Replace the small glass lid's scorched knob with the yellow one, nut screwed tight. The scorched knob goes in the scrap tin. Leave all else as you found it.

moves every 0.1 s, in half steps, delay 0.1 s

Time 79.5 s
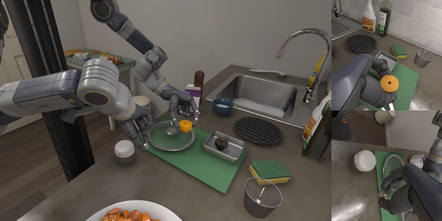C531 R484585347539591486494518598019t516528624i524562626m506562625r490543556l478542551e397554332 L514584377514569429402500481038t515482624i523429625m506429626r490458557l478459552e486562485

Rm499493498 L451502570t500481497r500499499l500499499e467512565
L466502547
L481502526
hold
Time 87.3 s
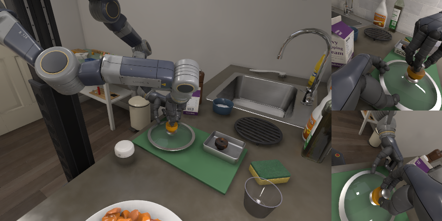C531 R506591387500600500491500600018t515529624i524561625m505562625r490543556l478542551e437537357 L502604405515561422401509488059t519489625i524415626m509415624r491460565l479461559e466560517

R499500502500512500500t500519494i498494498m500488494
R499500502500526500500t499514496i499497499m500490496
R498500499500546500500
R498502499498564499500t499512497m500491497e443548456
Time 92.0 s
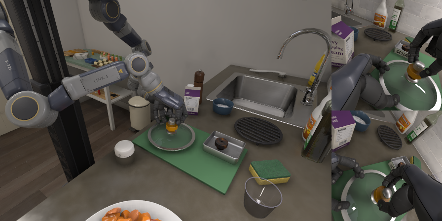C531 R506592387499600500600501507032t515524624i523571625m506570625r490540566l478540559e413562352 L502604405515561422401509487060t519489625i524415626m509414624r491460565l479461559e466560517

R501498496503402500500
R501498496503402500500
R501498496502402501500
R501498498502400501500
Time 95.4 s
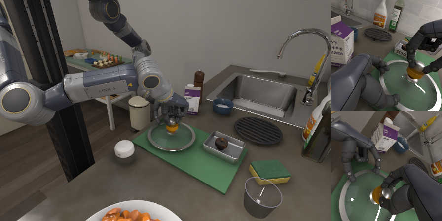C531 R506592386500600499583501556018t515530624i524563625m506564625r490540559l479540553e415556346 L502604405515561422401509487060t519489625i524415626m509414624r491460565l479461559e466560517

R499500502500596500500
R499500502500598500500t503515495l500501499e505520531
R498500503500602500500
R500500503499606502500r499501499l500501499
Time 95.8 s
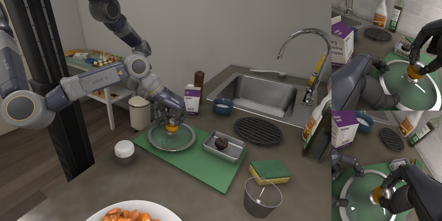C531 R506592387500600500600500495018t515530624i523563625m506564625r490541557l479541552e413561350 L502604405515561422401509487060t519489625i524415626m509414624r491460565l479461559e466560517

R500500503499608502500e556490559
R499500502499606502500
R499500502499606502500t503515496r500502499
R499498502499606502500
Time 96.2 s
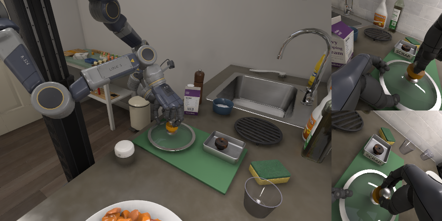C531 R506592387501600501559500419018t515530624i523562625m506563625r490542556l478541551e426559366 L502604405515561422401509487060t519489625i524415626m509414624r491460565l479461559e466560517

R499498502499606502500e567448581
R498498503499594502500
R498498503499574502500
R498498503500546503500
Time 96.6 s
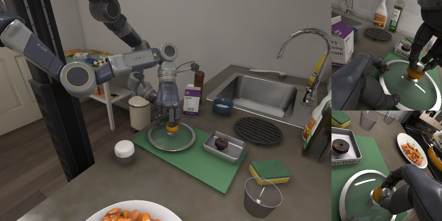C531 R507592387501600500495500400018t515530624i523562625m506563625r490543556l478541551e437549381 L503604405515560422401509487060t519489625i524415626m509414624r491460565l479461559e466560517

R496498502500520503500t503513496i499493498m499494498
Rt503512497i499494498m500495498
Rt502511497
hold
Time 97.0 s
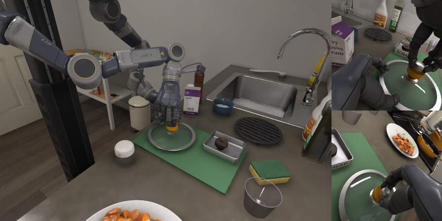C531 R507592387500600500486500401019t516530624i523563625m506563625r490543556l478541551e439547383 L503604405515561422401509487060t519489625i524415626m509414624r491460565l479461559e466560517

hold
hold
R497498500
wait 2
Rt501507498i499495499m500496499
R497498500500498500500t500502500i500499500m500499500
Rt500499500i500501500m500501500
R498498499500496500500t500498500i500502500m500502500
R498498499500488500500t500497500i500503500m500503500
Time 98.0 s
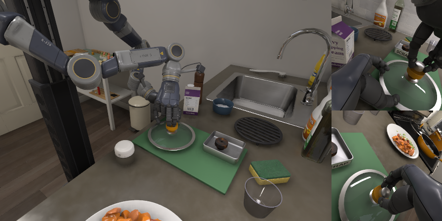C531 R506592387500600500488500401022t516529624i524565626m507565626r490543556l478541551e438547383 L503604405515561422401509487060t519489625i524415626m509414624r491460565l479461559e466560517

R498500499500476500500t500496500i500505500m500504500
R498500499500456500500t499496500m500504500r500499502l501498503
R497500498500436500500r500498506l500498505
R497500498500416500500r500498504l500499504e455540430
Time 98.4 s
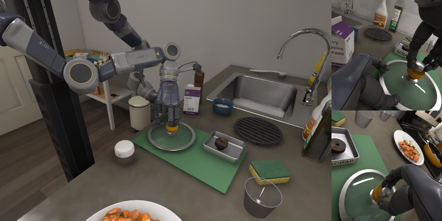C531 R507592387500600500513500401030t516524624i524570626m507569626r490542557l479540552e433553376 L503604405515561422401509487060t519489625i524415626m509414624r491460565l479461559e466560517

R497500498501402498500r500498506l500500502
R497500498502396501500r500499505l501500502
R497500500502396501500
R497500500500396500500e441516434
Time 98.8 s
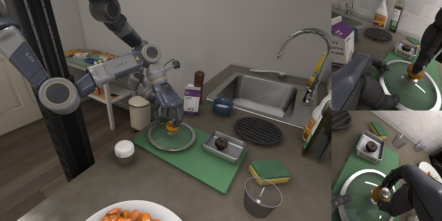C531 R506592387499600500569500428032t515524624i524570626m507570626r490540563l478540556e424559363 L503604405515561422401509487060t519489625i524415626m509414624r491460565l479461559e466560517

R497500500501394498500r500500501l500500502
R498498499501396498500r500500501
R500498497502398501500l500500502
R501500496502402501500
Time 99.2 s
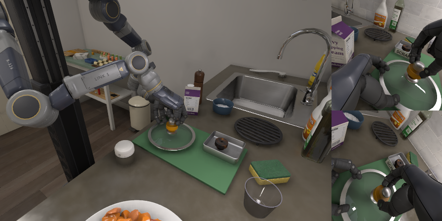C531 R506592387500600500600500498032t515524624i524570626m507570626r490540566l478539558e413561351 L503604405516561422401509487060t519489625i524415626m509414624r491460565l479461559e466560517

R501500496503404500500
R500498497503404500500
R500498497500404500500
R501500498500402500500
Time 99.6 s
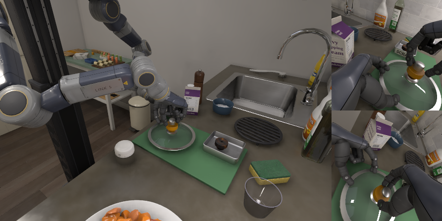C531 R506592386499600500569501572032t515524624i524570626m507570625r490540566l478539559e419552346 L503604405516561422401509487060t519489625i524415626m509414624r491460565l479461559e466560517

R501500498500400500500
R500498500502408501500
R500498500503426500500
R500498500501450498500
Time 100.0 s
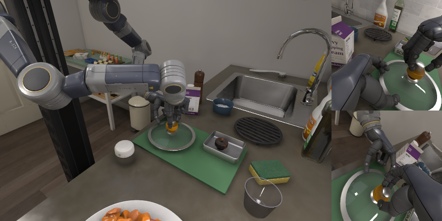C531 R506592386499600500514501599032t515524624i524570626m507570625r490540566l478539559e431543352 L503604405516561422401509487060t519489625i524415626m509414624r491460565l479461559e466560517

R498500499498476499500
hold
R497500498
R497500498500500500500
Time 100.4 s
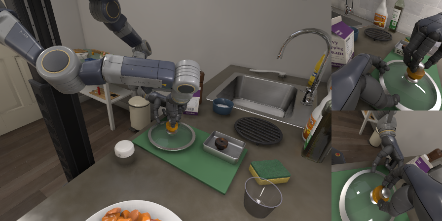C531 R506592386500600500491500600032t515524624i524570626m507570625r490540566l478539559e437537357 L503604405515561422401509487060t519489625i524415626m509414624r491460565l479461559e466560517

hold
hold
R499498502t500505500i500494500m500495500
R499498502500502500500
R500498500t500505500i500493500m500494500
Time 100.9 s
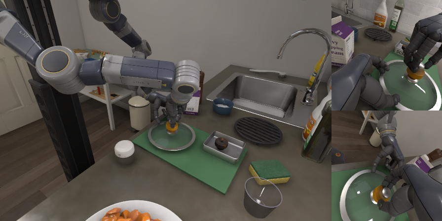C531 R506592386500600500491500600027t515526624i524567626m507568626r490540566l478539559e437537357 L503604405516561422401509487060t519489625i524415626m509414624r491460565l479461559e466560517

Rt500504500i500493500m500494500
R498500499500502500500t500504500i500498499m500499499
R498500499t500503499i499496499m499497499
Rt500509497i499494498m499495497r500500498l500500498
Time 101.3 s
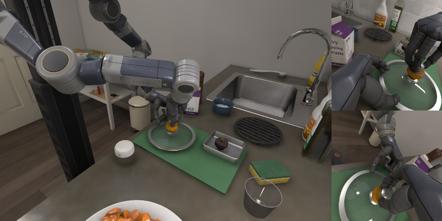C531 R506592386500600500492500600021t515529625i524564626m507565626r490540566l478539559e437537357 L503604405516561422401509487060t519489625i524415626m509414624r491460565l479461559e466560517

R498500499500504500500t501514495i498491497m499491496r500500497l501500497
R498498499501514498500t501515496
R498498499501524498500i498491497m500492497r500500497l501501498e475518469
R498500499500544500500r500500497l501500498
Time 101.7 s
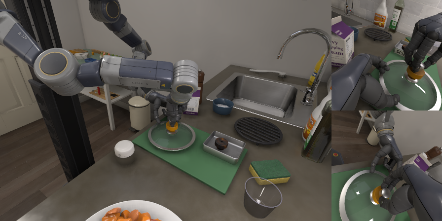C531 R506592386500600500497500600018t515530624i524563625m506564625r490540563l479539557e436539356 L503604405516561422401509487060t519489625i524415626m509414624r491460565l479461559e466560517

R498500499499564502500l500500498
R497500500500584500500t502514496r500500497l500500498
R497500500500598500500
R496498502500600500500r500501497l500501498e436558490
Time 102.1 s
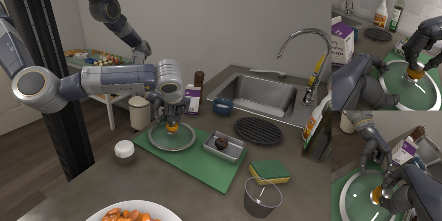C531 R506592386500600500541501591018t514530624i524563625m506564625r490540560l479540554e424548347 L503604405516561422401509487060t519489625i524415626m509413624r491460565l479461559e466560517

R496498502500598500500
R499500502500596500500
R499500502500596500500t503514496r500501498l500501498
R499500502500598500500
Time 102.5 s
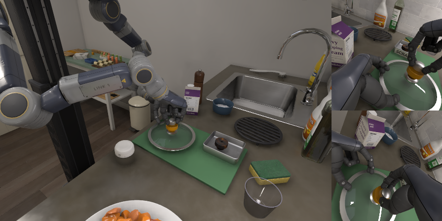C531 R506592387499600500595500532018t514530624i524562625m506564625r490541558l479541552e413560348 L502604405515561422401509487060t519489625i524415626m509414624r491460565l479461559e466560517

R499500502500602500500
R499500502499606502500t504514496r499502499
R499500502499608502500
R500500500499608502500
